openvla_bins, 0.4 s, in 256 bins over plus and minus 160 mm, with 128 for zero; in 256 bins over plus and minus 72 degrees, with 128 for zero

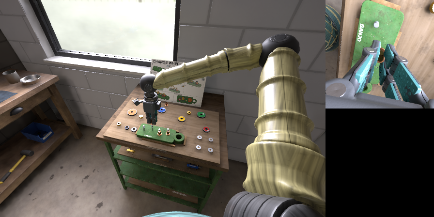R -59 64 798, 1 76 64, 28 -62 73, 11. Base. Head -29 40. Camera 675, 0 -77 -64

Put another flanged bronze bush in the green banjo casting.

127 130 128 128 128 128 0 128 128 128 128 128
